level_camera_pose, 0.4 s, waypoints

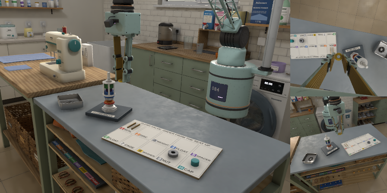R -84 256 976, 0 100 -2, -70 1 72, 32. Camera 477, 1 33 94, 100 -3 0
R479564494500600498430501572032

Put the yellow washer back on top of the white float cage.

R463558519500600500430500572023
